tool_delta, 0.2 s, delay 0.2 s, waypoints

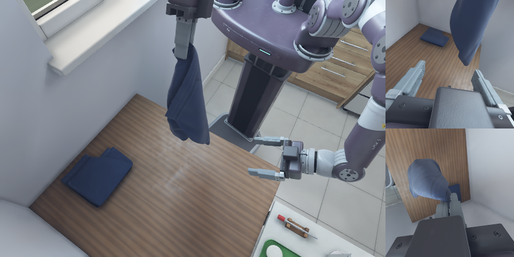R -13 346 402, -14 89 -43, -45 -44 -78, 7. L 204 603 263, -86 42 29, 31 0 95, 94. Base. Camera 957, 2 86 51, 100 -3 0

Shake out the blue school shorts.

R501499499500500492501 L500500500500500500500
